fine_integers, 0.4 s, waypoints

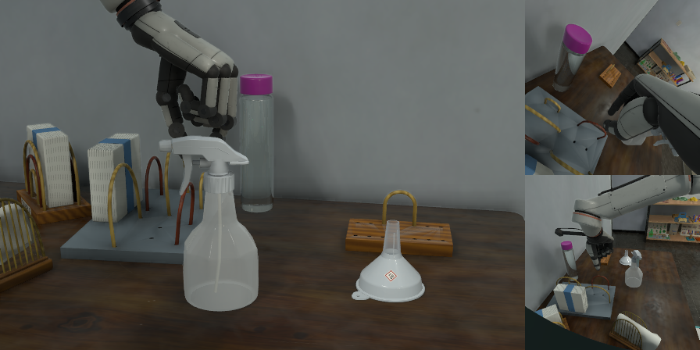R 678 203 153, -7 0 -100, 51 -86 -4, 3, tips 21 49 176, 22 84 178, 9 62 105, -14 57 93, -31 55 84. Camera -115 -462 400, 79 55 -27, 57 -82 -1
67752,20312,15333,-30073,-8225,1112,275,2142,4897,17650,2233,8447,17849,910,6156,10521,-1395,5669,9345,-3068,5519,8436

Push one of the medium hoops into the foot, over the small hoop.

66801,21327,13976,-30147,-7268,1318,275,2153,4887,17658,2220,8439,17844,829,6194,10498,-1400,5680,9280,-3039,5509,8428
